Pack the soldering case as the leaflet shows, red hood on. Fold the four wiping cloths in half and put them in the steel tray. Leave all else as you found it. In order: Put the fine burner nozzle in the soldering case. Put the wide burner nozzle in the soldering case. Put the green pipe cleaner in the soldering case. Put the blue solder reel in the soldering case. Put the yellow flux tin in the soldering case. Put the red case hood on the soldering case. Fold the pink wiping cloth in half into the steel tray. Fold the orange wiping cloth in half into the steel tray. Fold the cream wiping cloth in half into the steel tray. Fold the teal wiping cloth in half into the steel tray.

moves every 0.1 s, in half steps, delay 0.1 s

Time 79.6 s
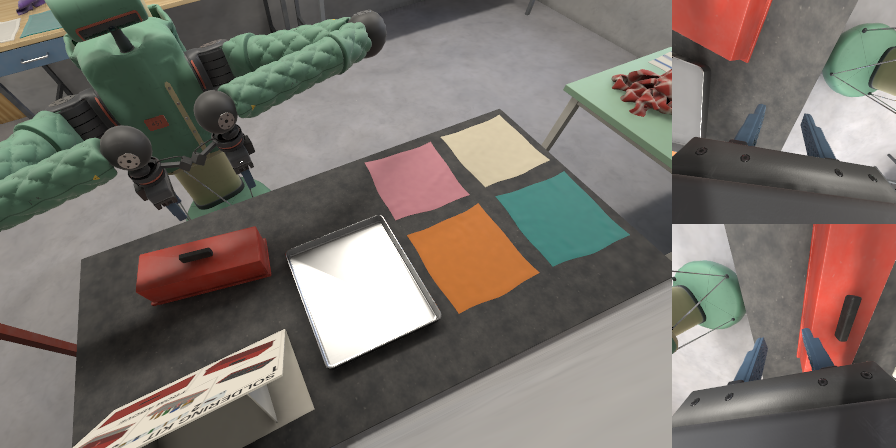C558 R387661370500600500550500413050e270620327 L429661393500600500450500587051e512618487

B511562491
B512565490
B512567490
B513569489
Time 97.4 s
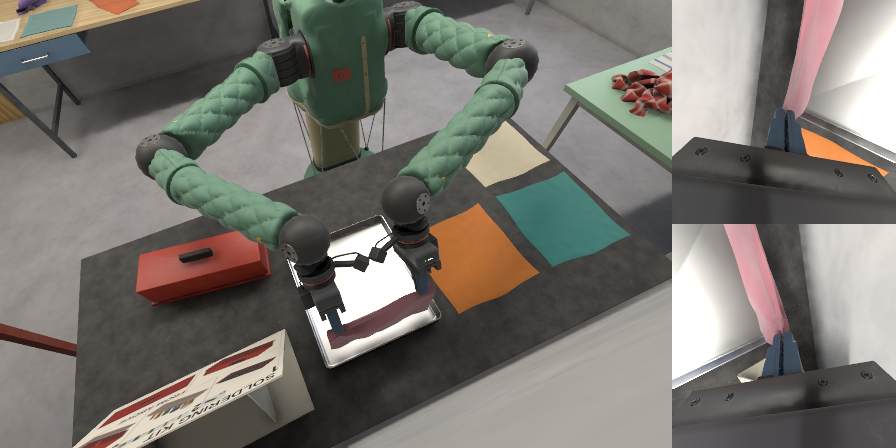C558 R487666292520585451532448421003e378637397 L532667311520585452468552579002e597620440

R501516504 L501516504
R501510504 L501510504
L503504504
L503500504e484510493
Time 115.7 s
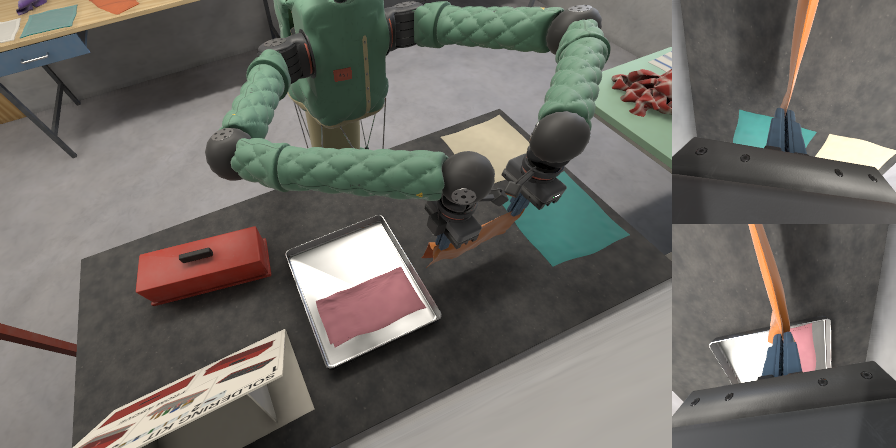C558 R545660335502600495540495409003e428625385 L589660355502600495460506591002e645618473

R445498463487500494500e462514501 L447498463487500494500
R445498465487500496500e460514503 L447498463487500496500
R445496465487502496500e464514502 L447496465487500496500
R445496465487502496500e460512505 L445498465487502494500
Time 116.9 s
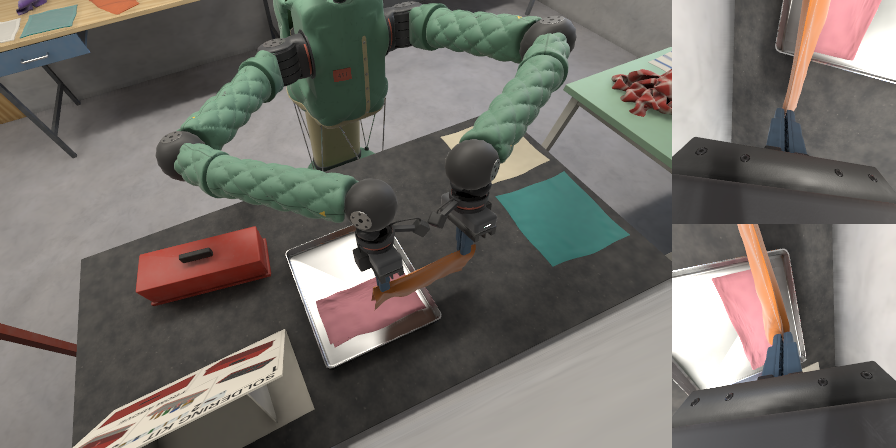C558 R510660312513595470536467413003e396630390 L555660331513595470464532587002e620614454

R447498465487502496500 L447498465487500496500e443512463
R449498466487502496500 L449498464487502494500e441512464
R447496465487502496500 L449496464487502494500e439512464
R447496463487500494500 L449496462487500494500e437514464
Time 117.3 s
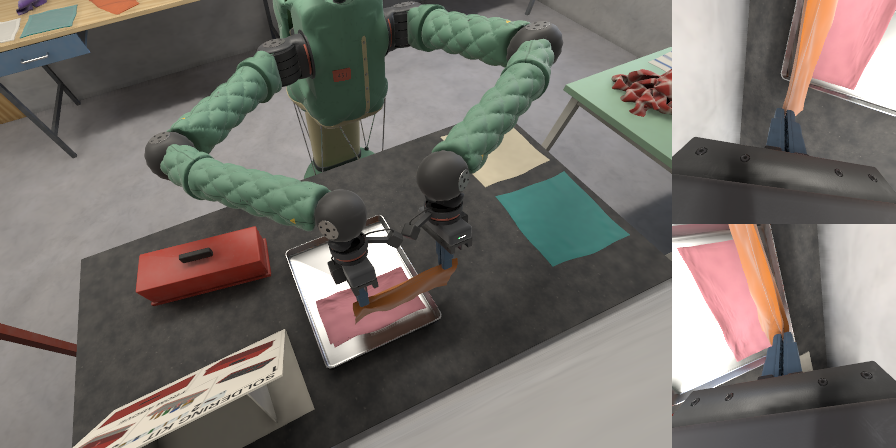C558 R498660303516591461534458416003e385632394 L543660322516591461466542584002e608613447

R453500464489500494500 L455500463489500496500e437516466
R459502463489500496500 L461502462489500496500
R471504464489500498500 L473504464489500496500
R480506465489500498500 L478508467489500496500
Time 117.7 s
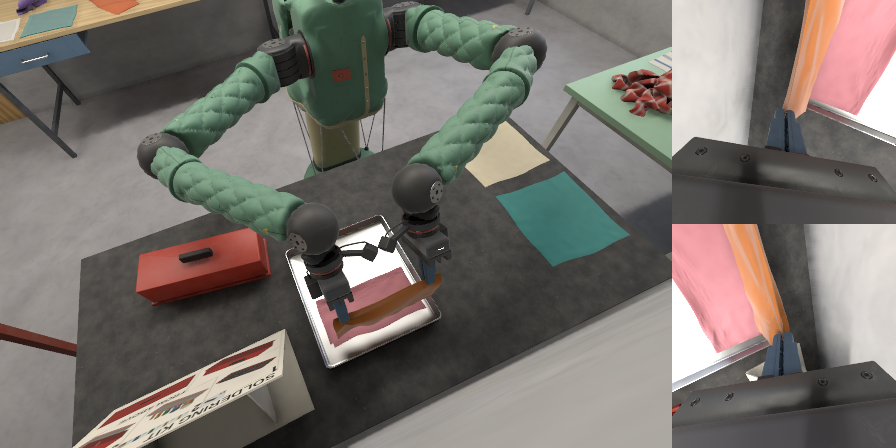C558 R489661295519587454533451420003e380635396 L534661314519587455467549581002e598614443

R485512474491502497500 L486514476
R489518484 L491518485496500499500
R495520495498500498500 L497520492
R500518500e509510494 L498518500
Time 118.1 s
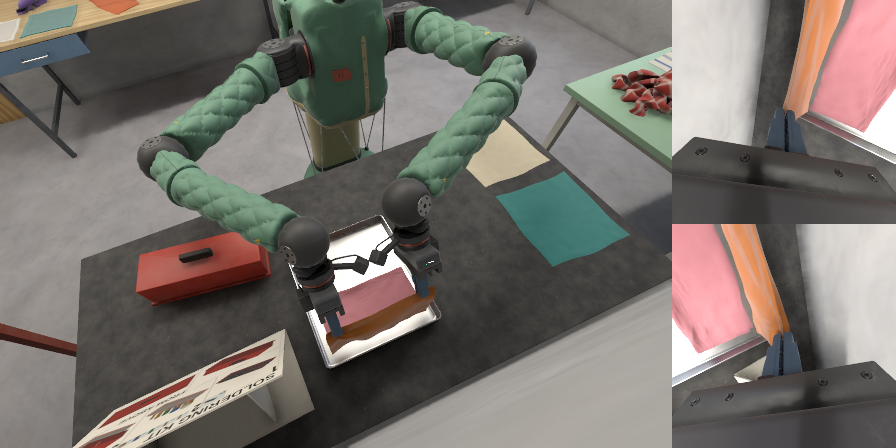C558 R487666290520585451532447421003e378638396 L532666309520585452468552579002e595617440

R500514502 L501514504
R501506504 L501508504
R501504504 L503504504
hold
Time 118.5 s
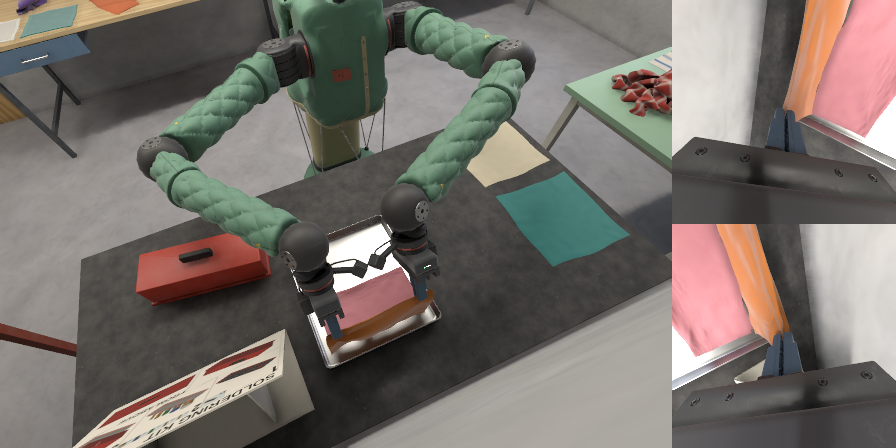C558 R487668290520585451532447421003e378638397 L532668309520585452468552579002e595619440

hold
hold
hold
hold
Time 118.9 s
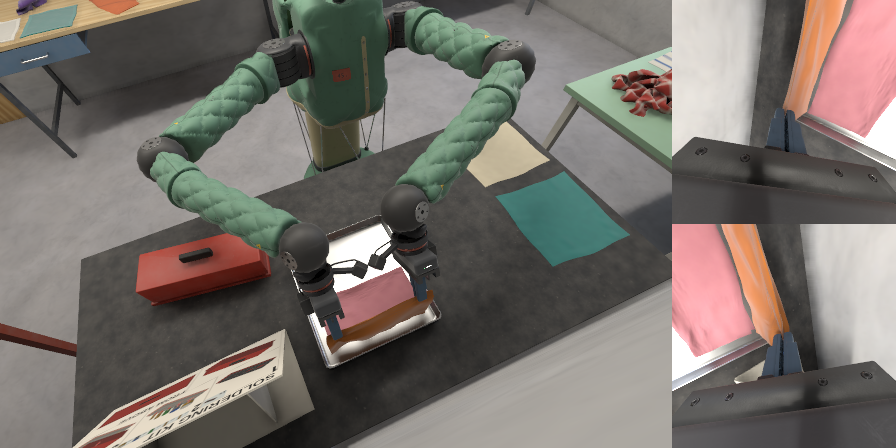C558 R487668290520585451532447421003e378638397 L532668309520585452468552579002e595619440

L503496504
R503494504 L505494505
hold
hold
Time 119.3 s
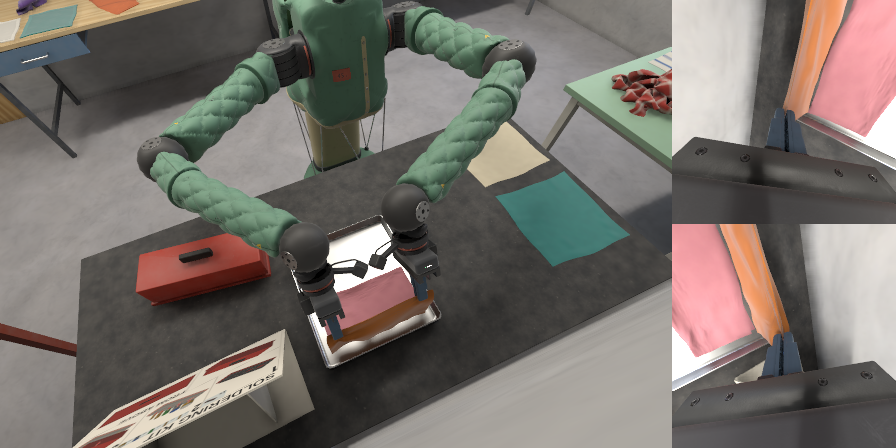C558 R487668290520585451532447421003e378638397 L532668309520585452468552579002e596619440

hold
hold
hold
hold
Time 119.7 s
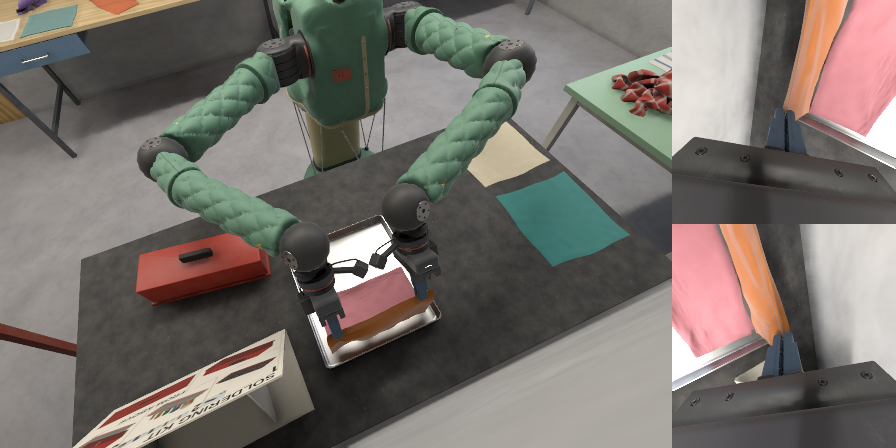C558 R487668290520585451532447421003e378638397 L532668309520585452468552579002e596619440

hold
hold
hold
hold
hold
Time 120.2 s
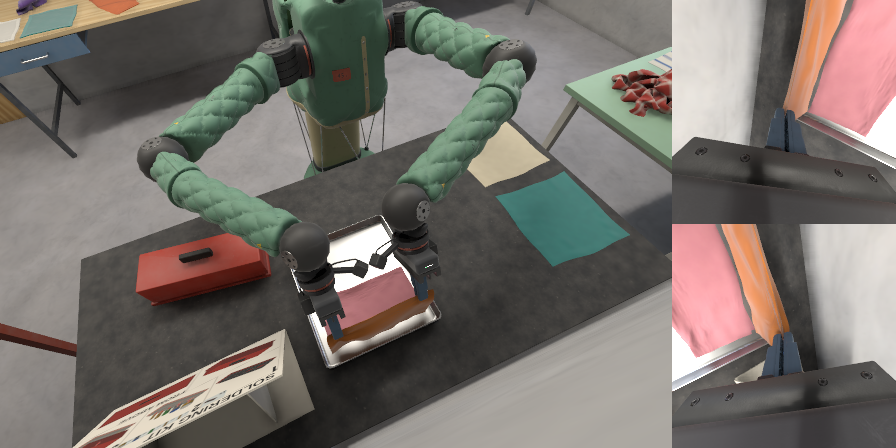C558 R487668290520585451532447421003e378638397 L532668310520585452468552579002e596618440

hold
hold
hold
R501502504 L501502504
R501510506 L501510506
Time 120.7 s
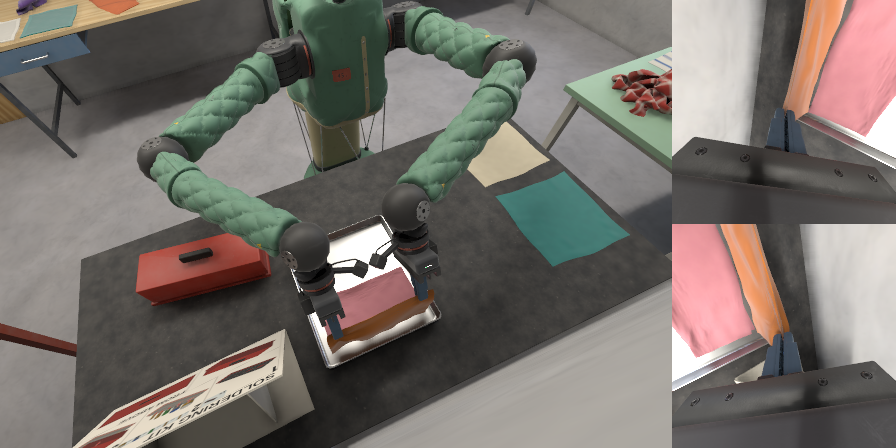C558 R487668291520585451532447421003e378638397 L532668310520585452468552579002e596619440

R497520509 L499520508
R496524511 L498524513498500498500e490520490
R495524517498500500500 L495524517e495516495
R492520522 L492518524498500498500
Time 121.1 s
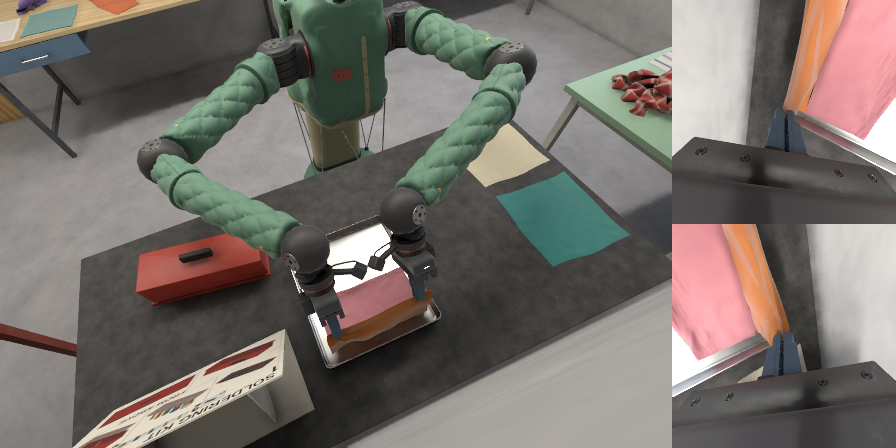C558 R486674292520585451532447422003e376640397 L532674311520585451468553578002e597620440

R490518526498500498500 L492518526498500500500
R492516526498500498500 L492518526
R492518524 L492518526498500498500
R490518524498500500500 L492518526
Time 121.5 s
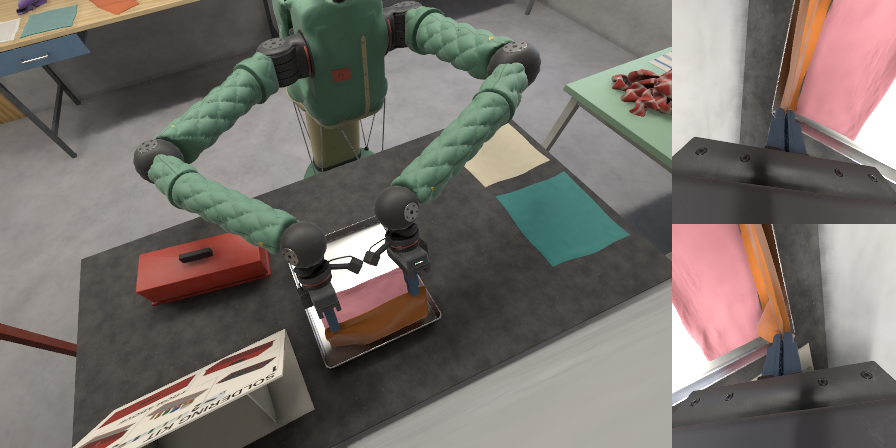C558 R485678297521584450532445422003e372642399 L530678316520584450468554578002e599621441

R490518526 L492518526
R492518526 L492520526
R492520524 L492520526
R492518524498502500500 L492520526498500500500e497516494
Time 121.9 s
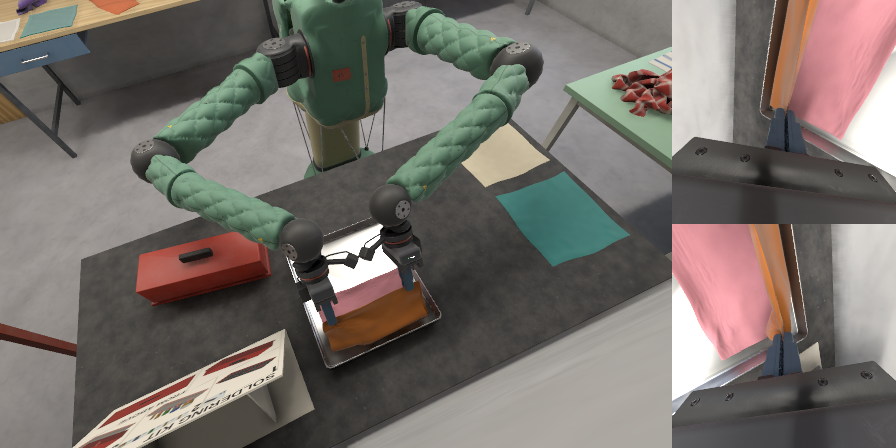C558 R482683302521584449532445423003e367645402 L528683321521584449469555577002e602622442

R490518526 L492518524e495512495
R490518526498500498500 L492518526
R490518524 L492518526
R492518524 L490520526500500498500
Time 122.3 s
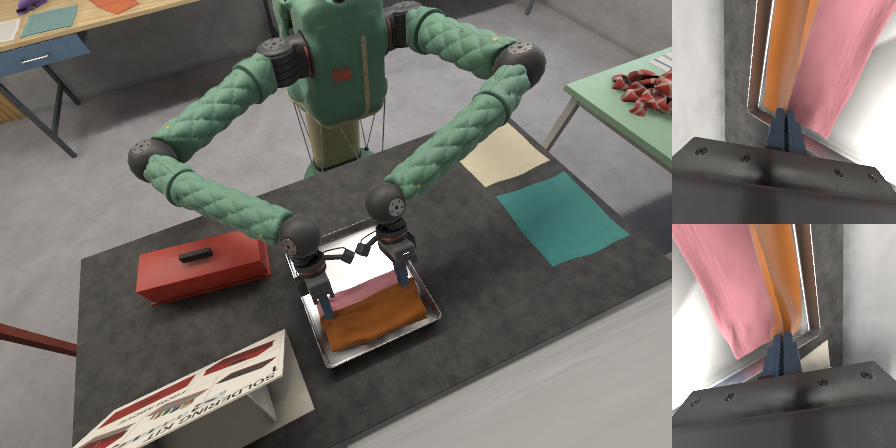C558 R481687306521583448531444423003e364646404 L526687325521583448468556577002e603622442

R492518524e491508506 L492518524
R490518524498500500500e491508506 L492518526498500498500
R490516524e491510506 L492518526
R492518526e491514506 L492520526
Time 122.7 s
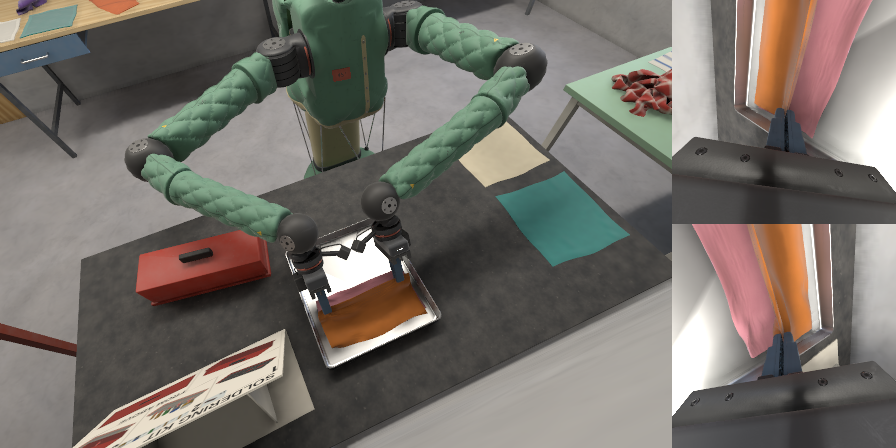C558 R478692311522582447531443424003e359648407 L524692330522582447469557576002e605623443

R494516521e496510503 L494516521
R493512517 L495512519
R494508513498500500500 L497508515
R498502511 L498502511
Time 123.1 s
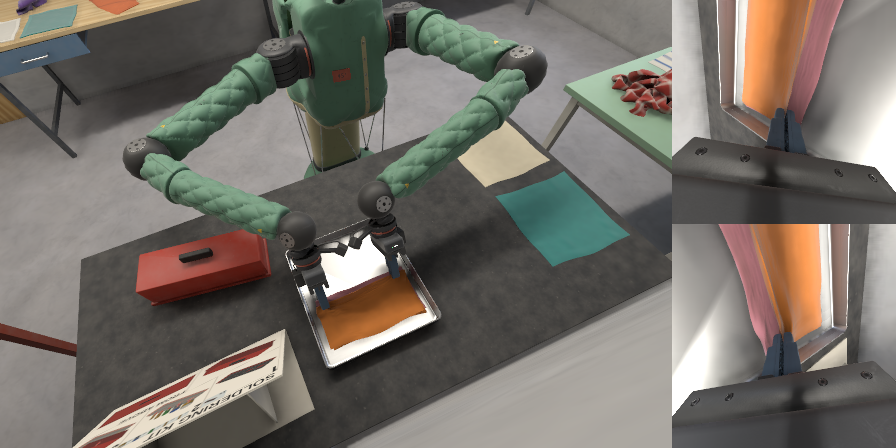C558 R477695315522582447531443424003e357649409 L522695334522582448469557576002e606625443

R499500508 L499500506
L501498504
hold
L503496504498500500500
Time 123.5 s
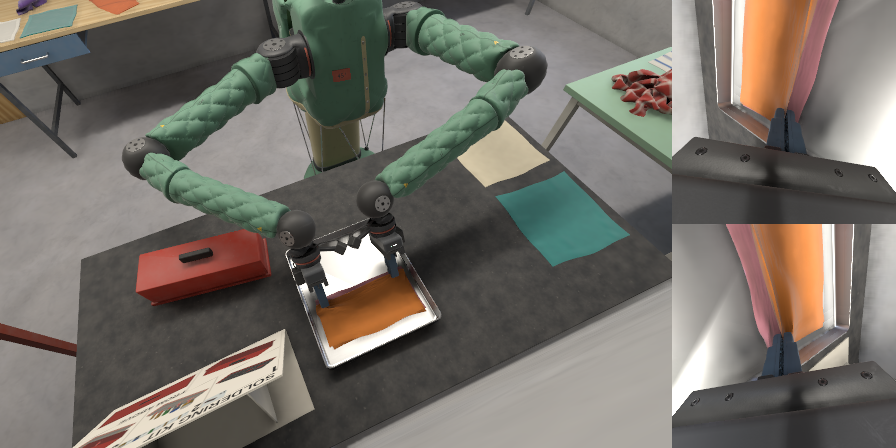C558 R477696315522582447531443424003e356649409 L522696334522582448469557576002e606625443

hold
hold
L500496502
R500496502500500500515 L500496502500500500515
hold
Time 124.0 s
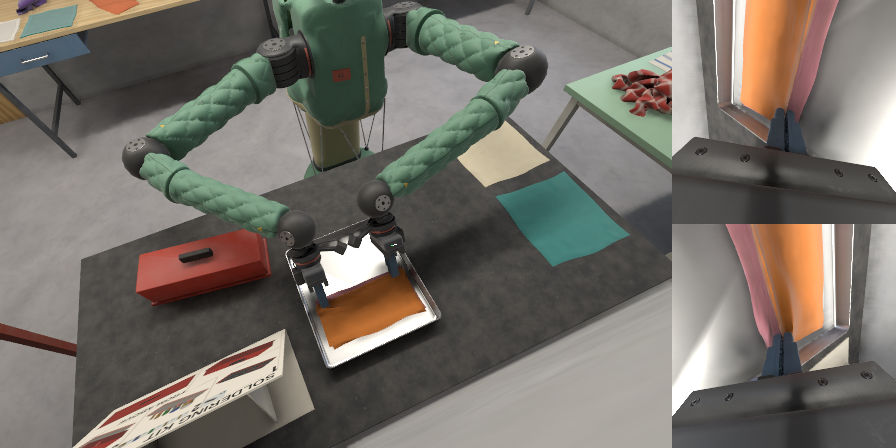C558 R477696315522582447531443424003e356649409 L522696334521582447469557576002e606625443

hold
hold
hold
R499492504 L499492506
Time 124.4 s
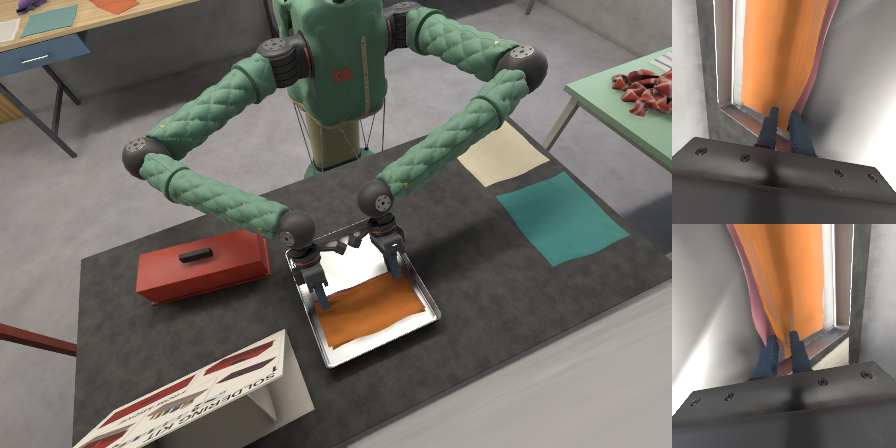C558 R477696315522582447531443424018e356649409 L522696334521582447469557576017e606625443

R497486509 L497488509
R496478513 L496480513
R495472517 L495474517e491490497
R494466521 L494466521
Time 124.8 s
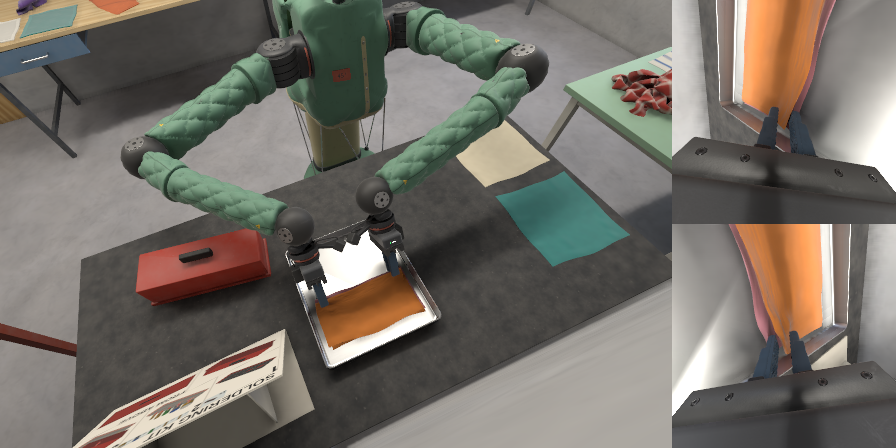C558 R476694317522582447531443424018e355649410 L522693336521582447469557576017e607624444

R492466524 L492466522
R495478517 L495478515
hold
R502498502
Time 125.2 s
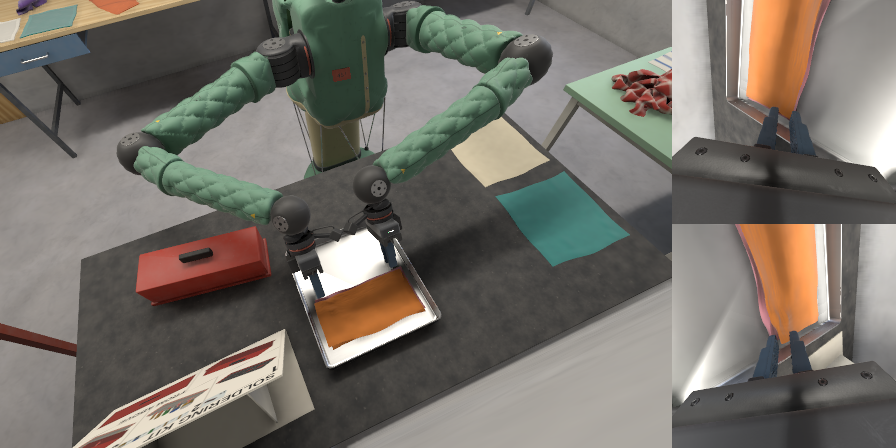C558 R475688320522582447531443424018e353647412 L520688339521582447469557576017e607620445

L500498502
L501496504
hold
L501494504
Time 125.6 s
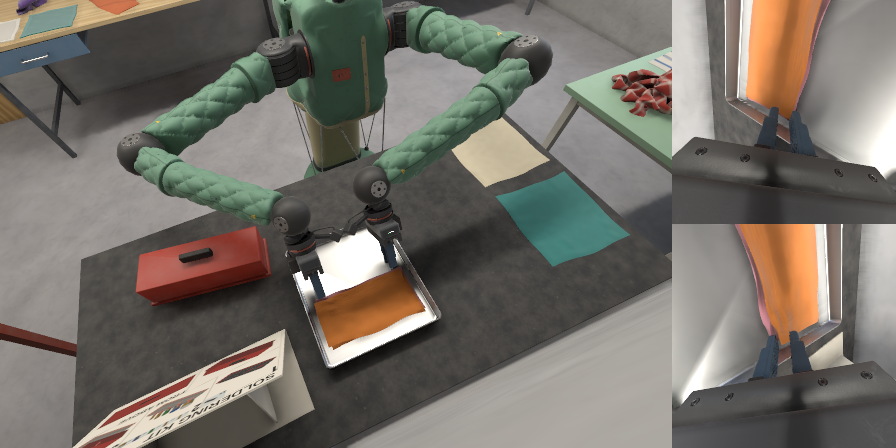C558 R475689320522582447531443424018e353647412 L520689339521582447469557576017e607620445

hold
hold
hold
R500464510 L498464511
R499434518 L500436520
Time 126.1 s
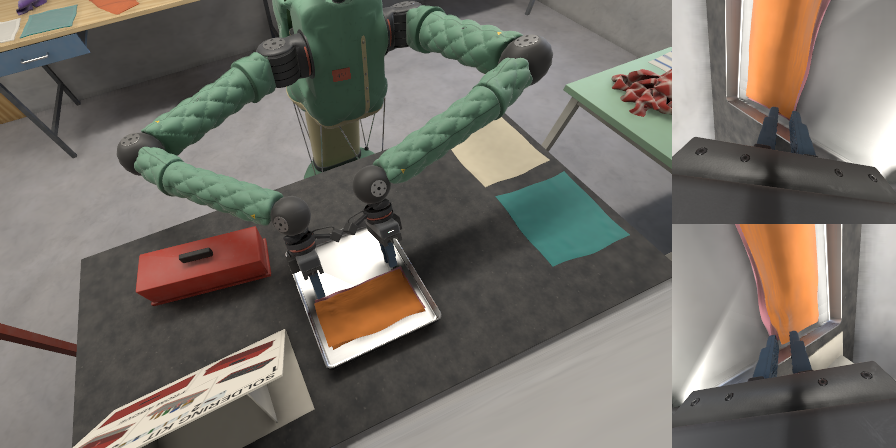C558 R475688320522582447531443424018e353646412 L520688339521582447469557576017e607619445

R512426534502500500500 L513428536502500502500
R531444547504500501503 L531448547504500501503e530478523
R548472554507500503500 L548472554507498503500
R557490557507500505505e536488473 L555494557509500503505
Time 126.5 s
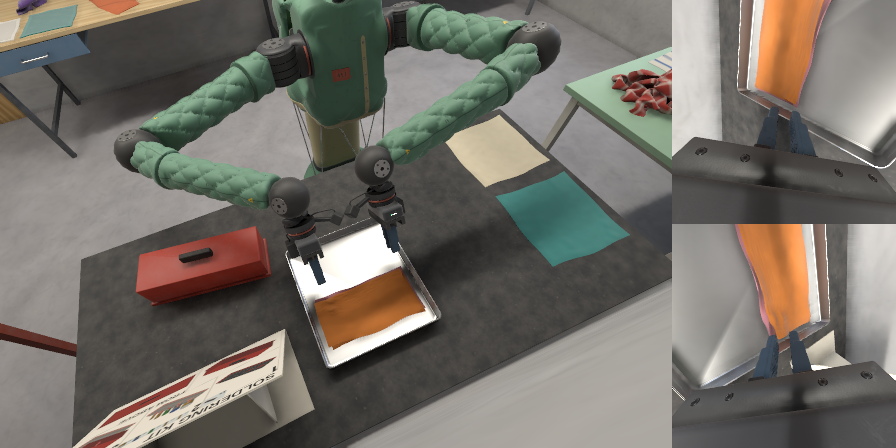C558 R477677326522583448531444423018e354644411 L523677345521583448469556577017e612613449

R557500559509500505500e538490473 L559502559509500505500
R559500561509500505500e543492470 L559500561509500505500
R560500563509500503500e545496470 L560500563509498503500
R560498563509500503503 L558498563509500503503
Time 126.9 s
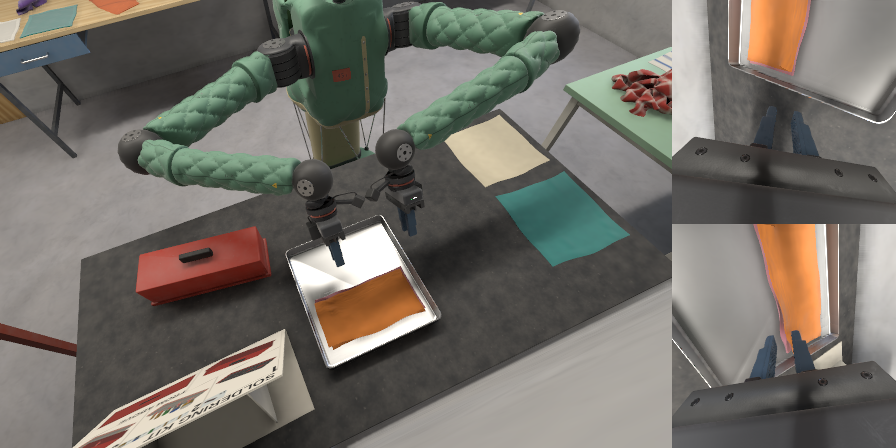C558 R489677337519586453533449420023e360641407 L534677357519586453467550580022e625613457

R558500563509500505500 L558500563509500503500
R559500561509500505500 L559500561509500505500e554512543
R561500560509498503500 L559500561509498505500e553508546
R559500561509498503504 L560500563509498505504e551510546
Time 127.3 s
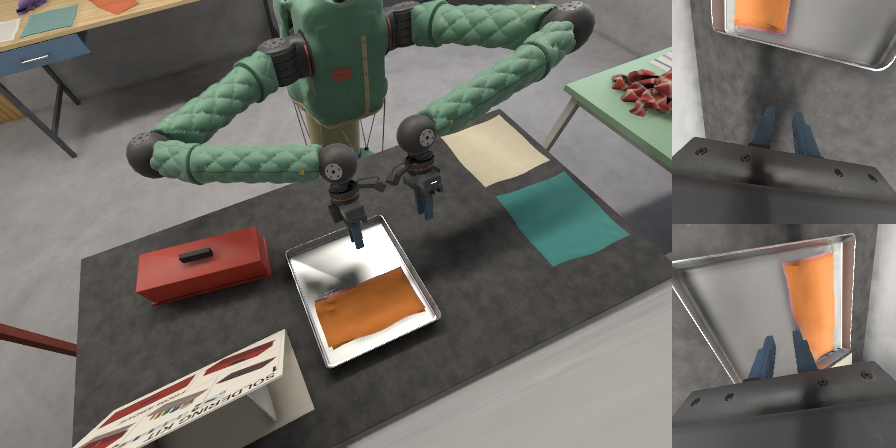C558 R501677350517589458534455417026e369639401 L546677369517589458466545582025e637613467

R559500561507500503500 L558500563509500503500
R560500563507500505500 L557500561509500503500
R560500563509500505500e564494470 L559500561509500503500
R559500561509500503503e567488474 L559500561509500505503
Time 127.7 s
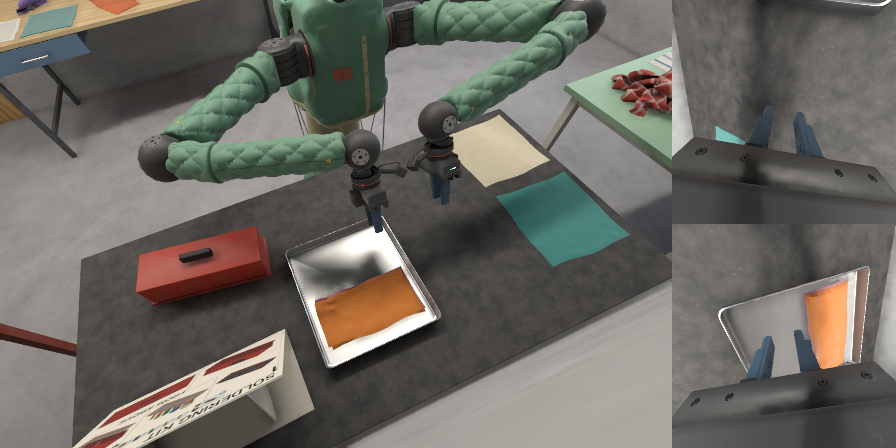C558 R513678362515592463535460415030e380637396 L558678381515592463465540585029e649614479

R557500561509500503500 L557500561509500505500
R558500563509498505500 L558502563509498505500e545514559
R559498561509498505500 L560498563509498503500
R559500559509500503503 L557500561509500503503
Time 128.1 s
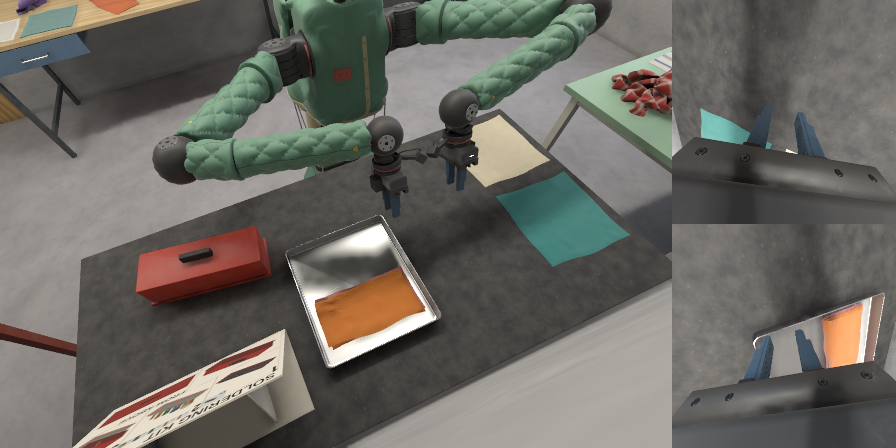C558 R525678374513594469537467413033e393634391 L570678393512594469463533587032e659616492

R559502561509500503500 L557500561509500503500
R559500561509500503500 L557500561509500505500
R557498561507500503500 L557500561509500503500e536516565
R557498561507500503504 L557500559509500503504e532514563
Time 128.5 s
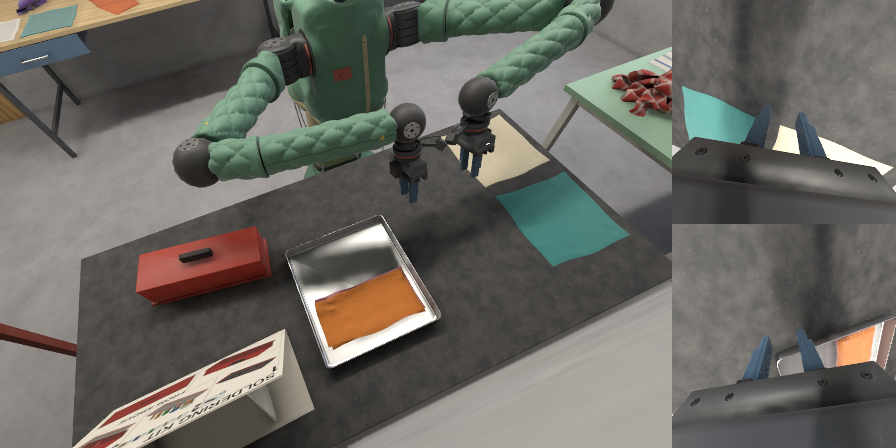C558 R539679387510596475537473411036e410633386 L584679407510596475462527589035e670619510

R557498561509498505500 L555498559509500503500e530516564
R555500559509500505500e578498490 L555500559509500505500e530522566
R555502559509500503500e576498493 L555500559509498505500e526522565
R555500559509500503503 L557500561509498503503e527522570
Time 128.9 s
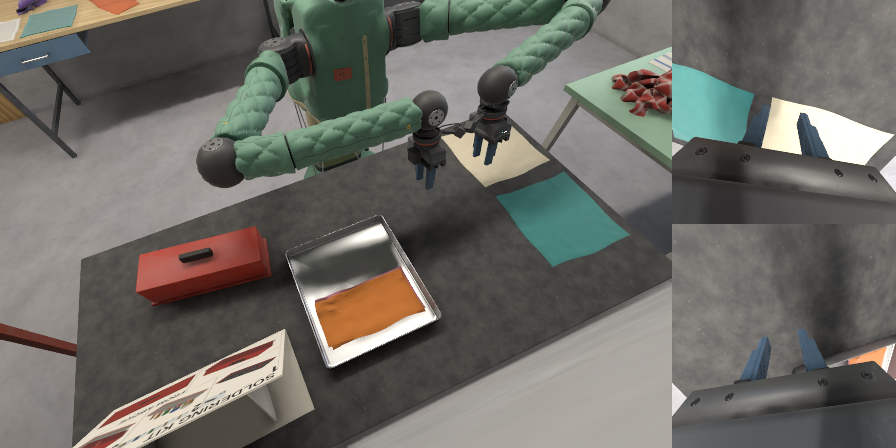C558 R550679398508598480538479410040e422632384 L594679418508598480462521590039e675621521

R555500559509500503500 L555500561509500503500e522522567
R555498559509500503500 L555500559509500503500e520522568
R555500559509498503500 L553498560509500503500e518522568
R555500559509498503503 L553498560509500503503e513522565
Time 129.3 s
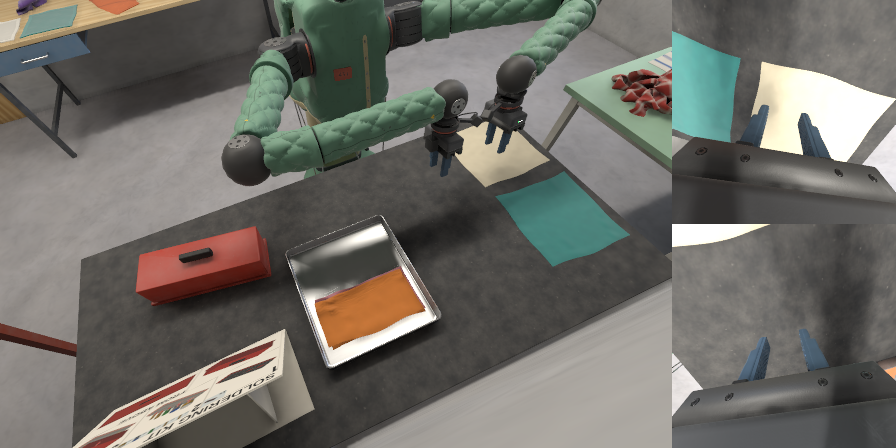C558 R562680410505599486539485409043e438631383 L607680430505599486461515591042e680625538

R555500559509500503500 L555498559509500503500e512522567
R555500559507500503500 L555500559509498503500
R555498559507500503500 L555498559509498503500
R555498561509500503504 L555498559509500503504
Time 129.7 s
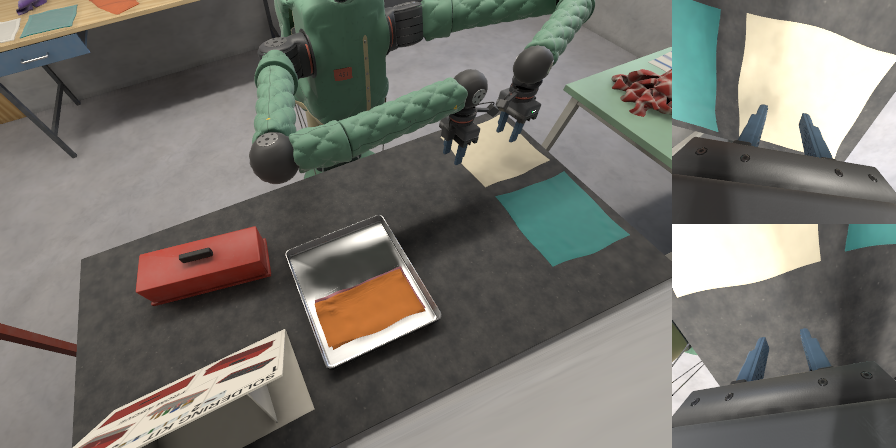C558 R575680424503600492540492409046e457631385 L620680443503600492460508591045e684631557

R555500559509500503500 L555500559509500503500
R553506558509498503500 L553506558509500503500
R547524549507498503500e568520514 L546524551507500503500e502524557
R538544542506500501500 L536542542507500503500e500522545
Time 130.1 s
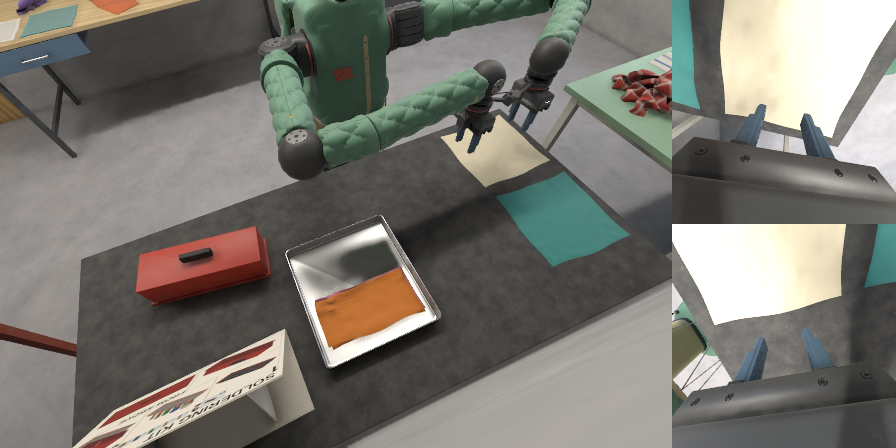C558 R587682435500600498540498408050e472633388 L632682455501600498460502592049e684636572

R521554525 L518552523
R506556509 L506556509
R498550500 L498550500
R496542501 L496542501
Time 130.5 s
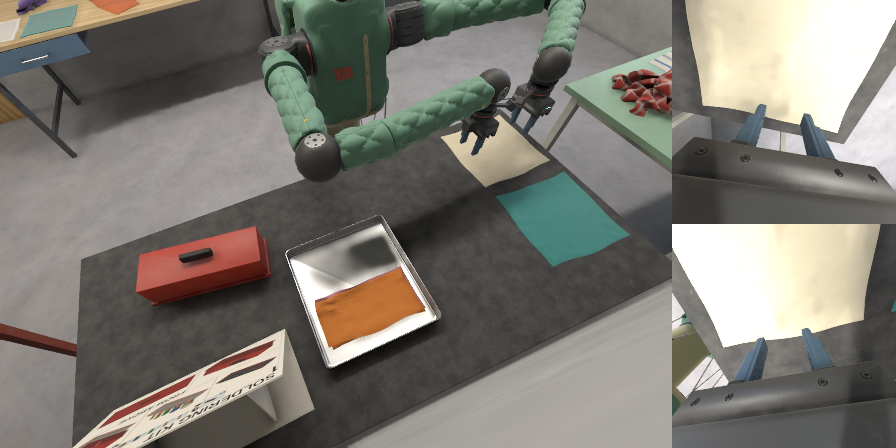C558 R591692439500600500540500408050e476638388 L636692459499600500460499592049e684639575

R498530502 L498528502
R498520502500500500500 L498520502
R498510502 L498508500
hold
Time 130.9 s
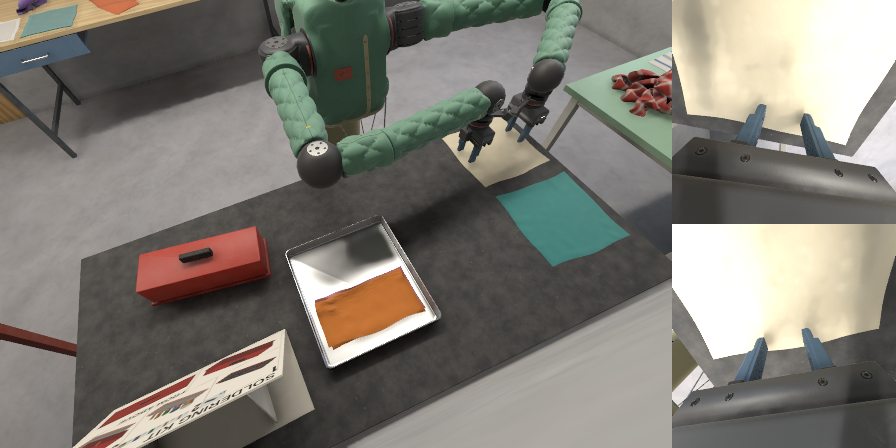C558 R591699440500600500540500408050e476643388 L636699460499600500460499592049e684641576

hold
hold
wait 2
R496496501
R494498499 L496498499
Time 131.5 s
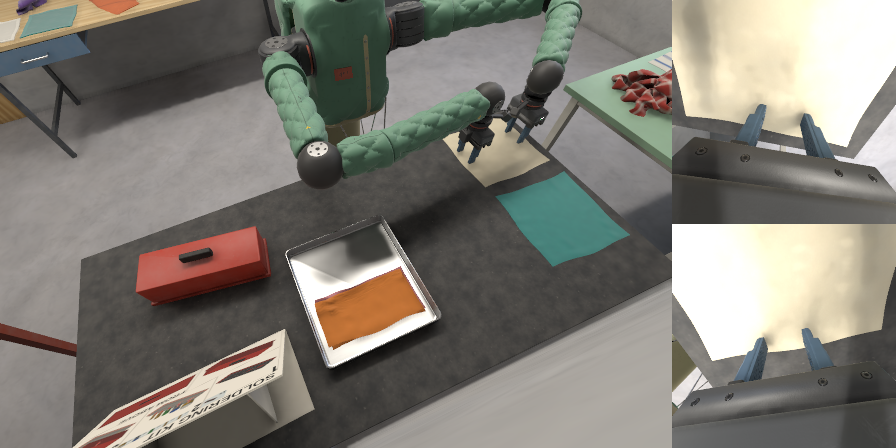C558 R591700440500600500540500408050e476643388 L636700459499600500460500592049e685642576

hold
L496498499
hold
hold
R503498504 L502498502
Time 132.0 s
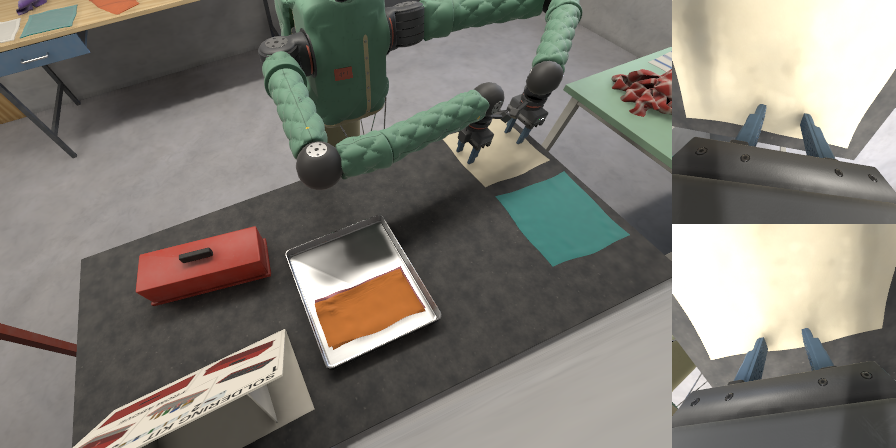C558 R591700439500600500540500408050e476643388 L636700459499600500460500592049e685642575

R509498506 L507498503
R511500506 L507498503
R509500506 L505500503
R503502504e515502505 L502502502
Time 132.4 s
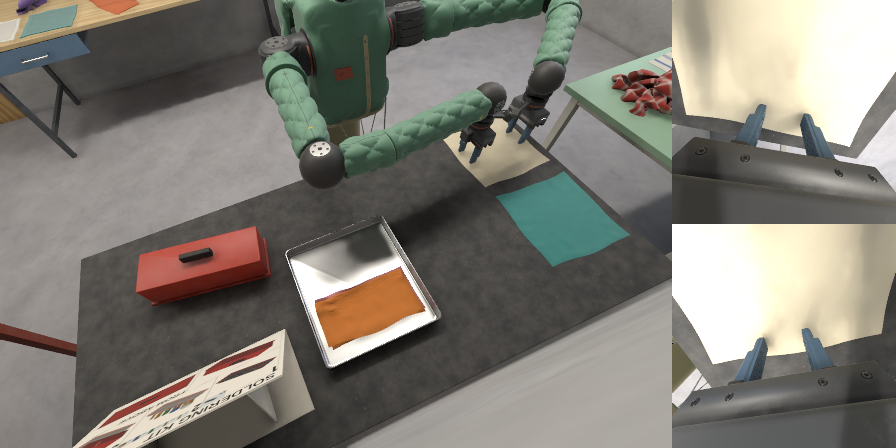C558 R593700440500600500540500408050e478644388 L637700459499600500460500592049e684642576

R498502502 L500502502
R498502500 L498502500e501496492
R498502500 L496502501
hold
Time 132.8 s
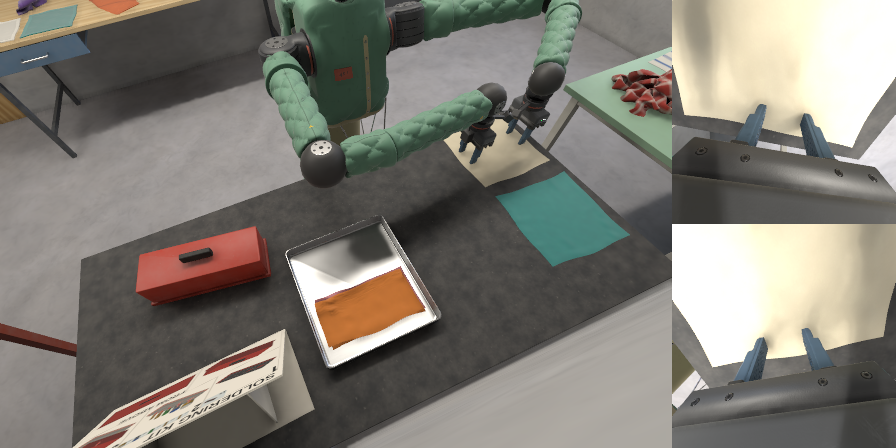C558 R593701440500600500540500408050e478643388 L638701459500600500460500592049e684641576

hold
hold
R498500502500500500495 L498502500500500500495
hold
hold
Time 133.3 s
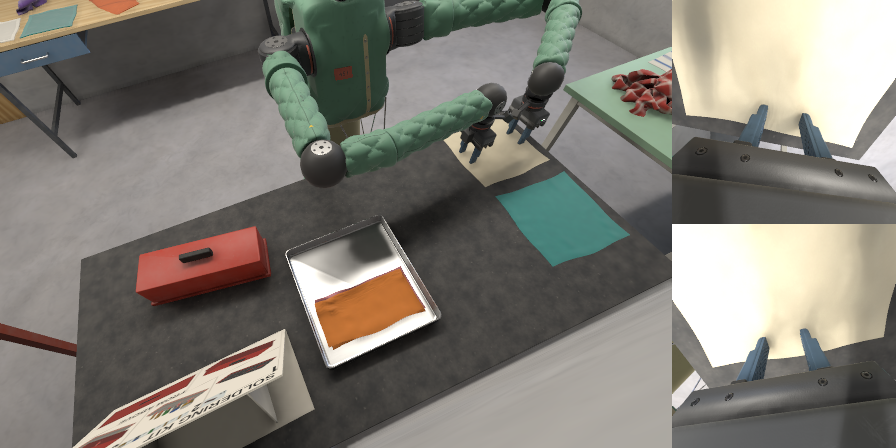C558 R593701440500600500540500408045e479643389 L638701459500600500460500592045e684642576

R498500500
R498500500500500500494 L496500503500500500493
hold
hold
hold
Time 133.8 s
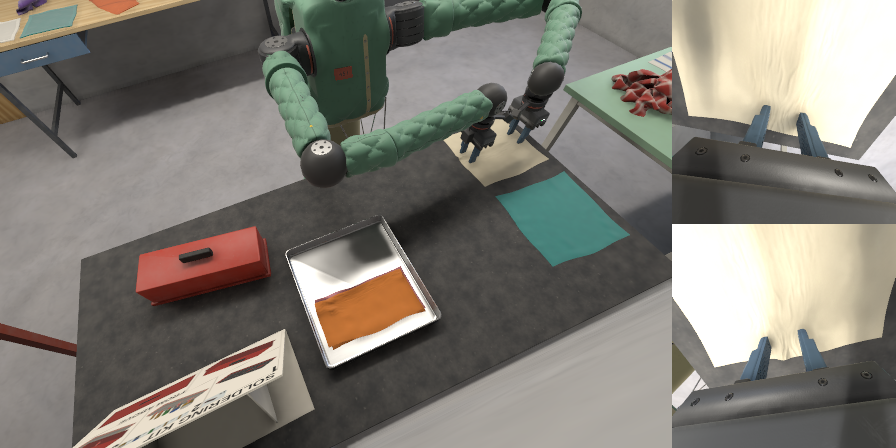C558 R593701440500600500540500408039e479643389 L638701459500600500460500592038e684642576

hold
hold
R498498500 L498496500
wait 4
L498498502
L498500502
R498500502 L498502500
R498502502
hold
hold
R498500500500500500494 L498502500500500500495
R498500500500500500490 L498502500500500500490
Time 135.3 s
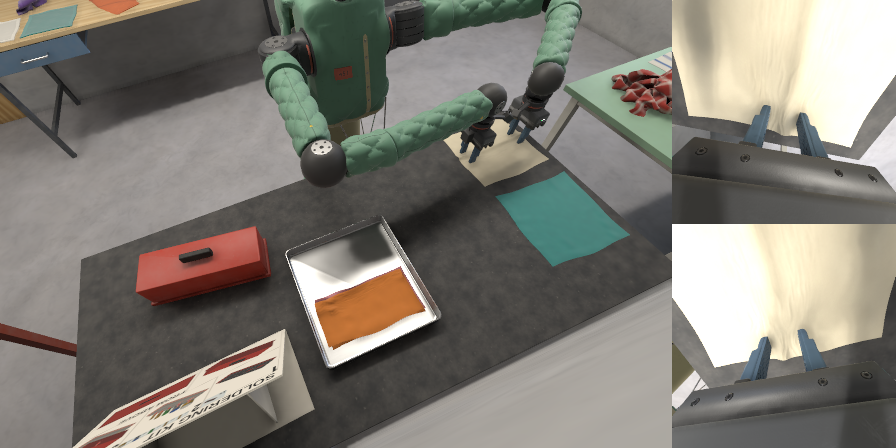C558 R593701440500600500540500408039e479643389 L638701459500600500460500592038e684642576

hold
R498500500500500500497
L496502503500500500497
hold
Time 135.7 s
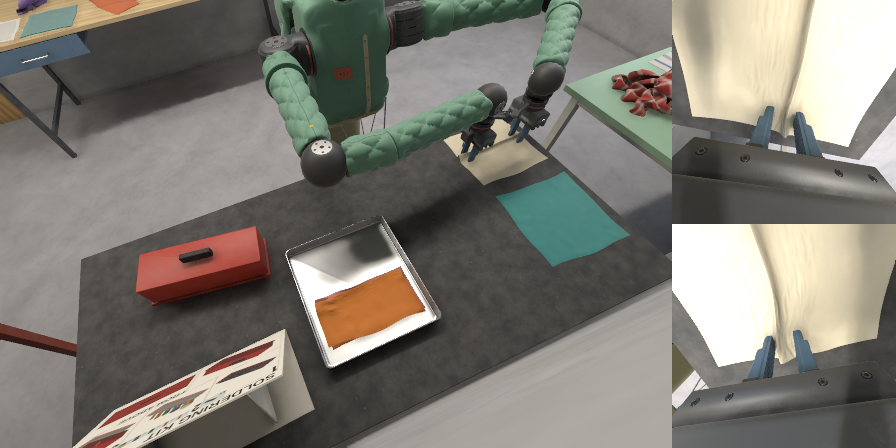C558 R593701440499600500540500408027e479643389 L638701459500600500460500592026e684642576

hold
R496500503500500500495 L498502500500500500496
hold
R498500500500500500494 L498502500500500500493
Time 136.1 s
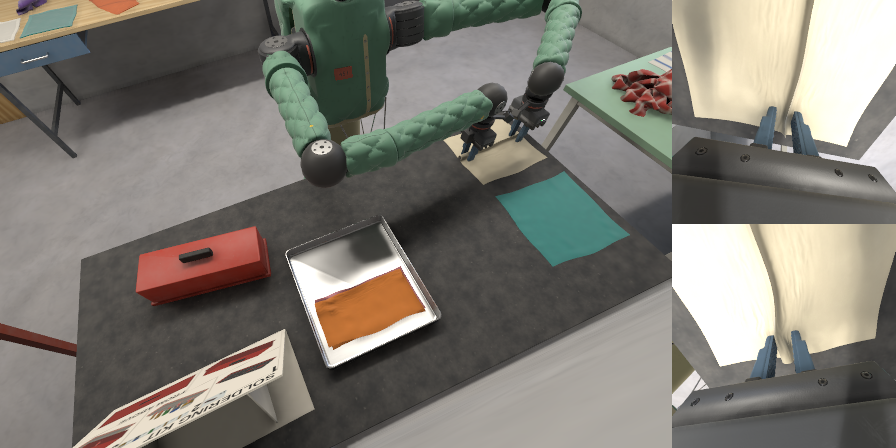C558 R593701440499600500540500408022e479643389 L638701459500600500460500592022e684642576

hold
R498500500500500500492 L496502503500500500492
R498500500500500500492 L496502503500500500492
L498502500500500500495
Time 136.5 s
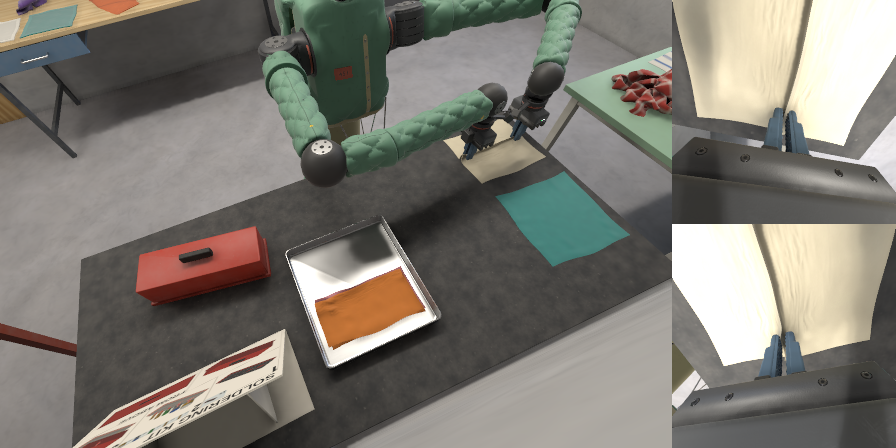C558 R594701440499600500540500408008e479643389 L638701459500600500460500592006e684642576

hold
hold
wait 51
R496492503 L498496500
R496484503 L498486500
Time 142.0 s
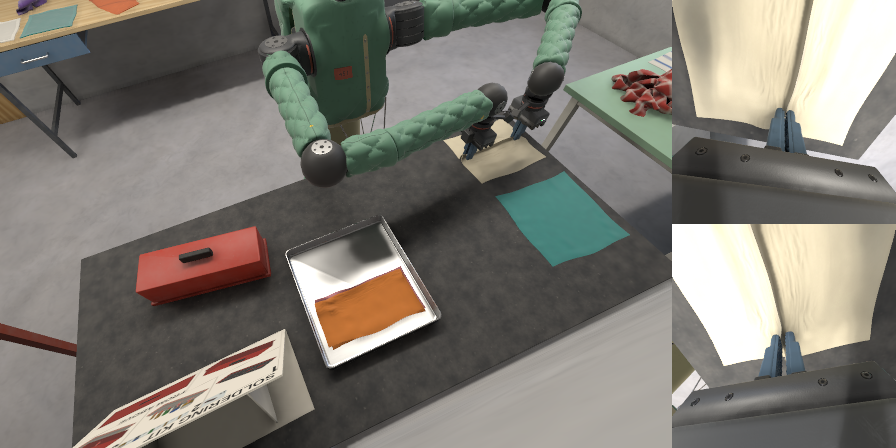C558 R593701440499600500540500408008e479643389 L637701460500600500460500592002e685642576

R498472500500500498495 L498474500
R498462500 L498460500
R496450503500500500500 L496450503
R496444503 L496442503
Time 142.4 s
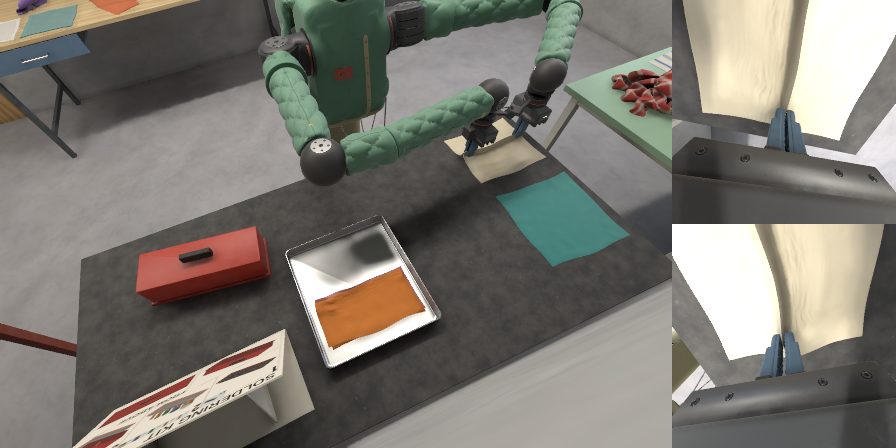C558 R594697440500600500540500408003e478641389 L638697459500600500460500592002e684641576

R498442500 L498442500
R498442500e505470505 L498442500
R498440500 L498440500e498480488
R498440502 L498440500
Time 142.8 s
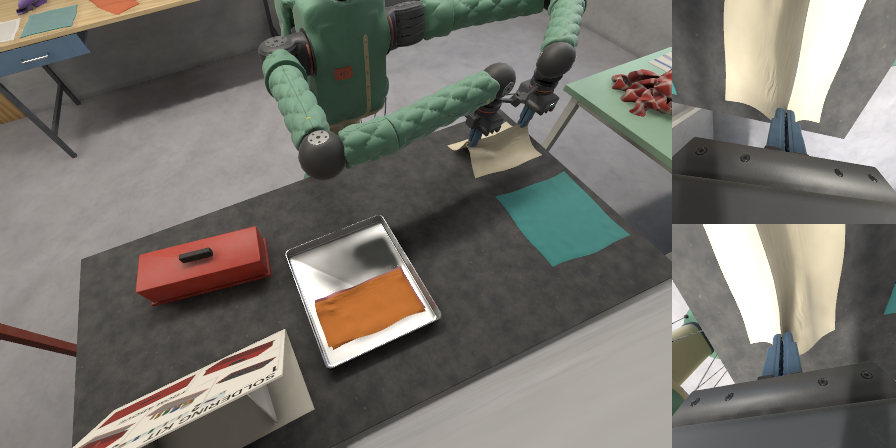C558 R593684440499600500540500408003e478633390 L638684459500600500460500592002e684638576

R496442503 L498440500
R496440501 L498442500
R498440500 L496440501
R498442500 L496442501
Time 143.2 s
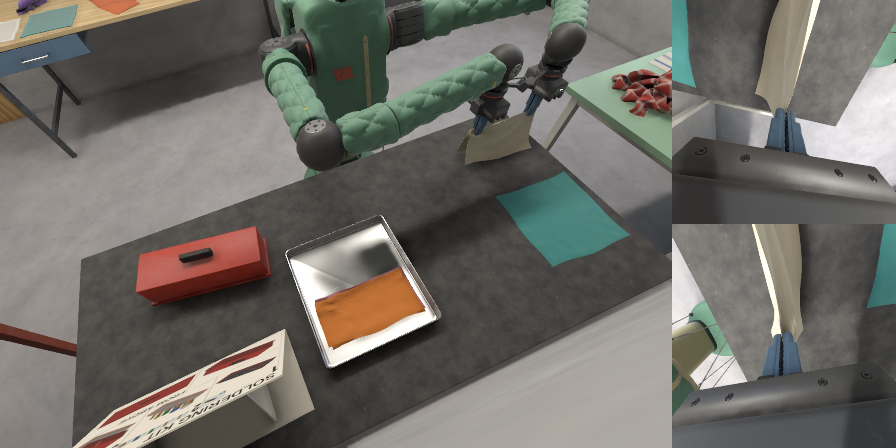C558 R593674440500600500540500408003e478628390 L638674459500600500460500592002e684635575

R498448500 L498448502
R498458500 L498458502
R496468503 L498466500
R496476503e509490505 L496474501
